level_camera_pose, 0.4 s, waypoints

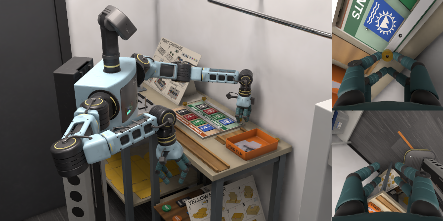R 15 827 1190, 17 98 -4, -96 17 23, 30, tips 19 -23 131, 19 23 131, -19 23 131, -19 -23 131. L 362 990 1911, 0 100 0, 42 0 91, 17, tips 18 16 131, 19 -17 131, -19 -5 127, -19 6 127. Base. Camera 1018, -1 44 90, 100 2 0
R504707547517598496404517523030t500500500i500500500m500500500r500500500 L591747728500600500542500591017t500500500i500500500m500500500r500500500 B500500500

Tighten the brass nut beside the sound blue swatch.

R504707547517598496404517523031i500501501r500499499 L586747725500600500600500500003t500484493i500524489m500511494r500489495
